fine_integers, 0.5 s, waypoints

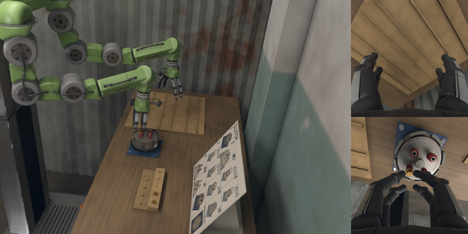R 486 -1 100, -10 -3 -99, 27 -96 0, 15, tips 18 -15 146, 18 16 147, -18 15 147, -18 -15 146. L 593 342 122, 0 0 -100, -71 71 0, 126, tips 18 76 146, 18 -76 146, -18 -71 147, -18 72 147. Base. Camera 716 -1354 975, -4 86 -51, 99 9 8
48593,-149,10018,30912,4312,-1552,1500,1804,-1531,14643,1842,1568,14675,-1842,1491,14668,-1842,-1516,14640,59301,34189,12152,12053,-28985,35,12610,1836,7621,14597,1842,-7552,14622,-1842,-7143,14668,-1842,7152,14662,0,0,0

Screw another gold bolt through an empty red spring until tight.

48587,-156,10012,30914,4289,-1551,917,1802,-1333,14676,1842,1263,14623,-1842,564,14678,-1842,-615,14648,59296,34101,12176,12082,-29007,22,12610,1836,7574,14604,1842,-7634,14567,-1842,-7105,14678,-1842,7186,14670,4,-2,-2
